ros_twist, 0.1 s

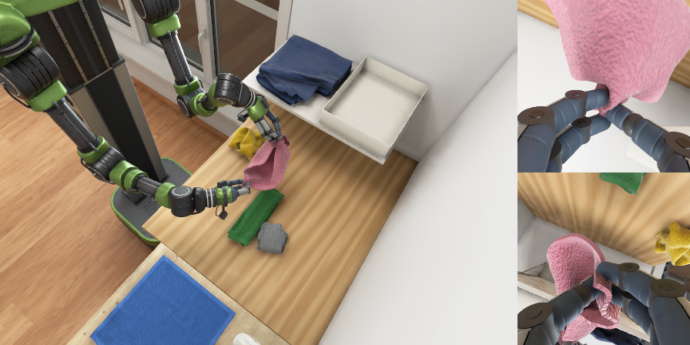R 613 56 243, 8 85 -51, -87 -19 -45, 0, tips 0 -5 145, 12 3 146, -12 5 147. L 613 219 361, 78 1 -62, -22 94 -27, 0, tips 0 10 144, 12 -5 146, -12 0 145. Base. Camera 961 -372 1241, -30 43 -85, 77 64 5

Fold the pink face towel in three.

right_twist: {linear: {x: 0.012, y: -0.064, z: 0.041}, angular: {x: -0.32, y: -0.12, z: 0.11}}
right_gripper: {position: 0.000}
right_thumb: {thumb_x: 0.000, thumb_y: 0.000, thumb_z: 0.000}
right_index: {index_x: 0.000, index_y: 0.000, index_z: 0.000}
right_middle: {middle_x: 0.000, middle_y: 0.000, middle_z: 0.000}
left_twist: {linear: {x: -0.014, y: -0.004, z: -0.035}, angular: {x: -0.58, y: -0.22, z: 0.32}}
left_gripper: {position: 0.000}
left_thumb: {thumb_x: 0.000, thumb_y: 0.000, thumb_z: 0.000}
left_index: {index_x: 0.000, index_y: 0.000, index_z: 0.000}
left_middle: {middle_x: 0.000, middle_y: 0.000, middle_z: 0.000}
cmd_vel: {linear: {x: 0.000, y: 0.000}, angular: {z: 0.00}}
